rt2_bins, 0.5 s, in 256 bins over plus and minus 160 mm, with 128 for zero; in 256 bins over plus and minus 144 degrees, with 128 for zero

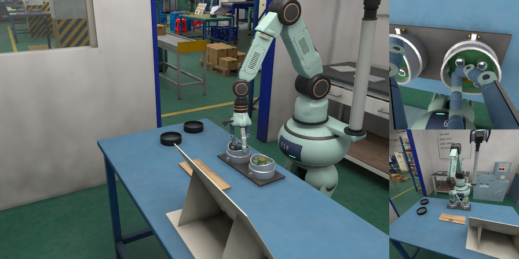R 371 -12 88, 7 16 -99, -41 -90 -17, 54, tips 0 -85 146, 5 8 148, -6 9 148. Base. Camera 1201 1089 749, -44 -81 -39, -88 48 0

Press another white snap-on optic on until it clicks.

0 107 127 127 128 128 174 168 128 128 128 128 128 128 128 128 128 128 128 128
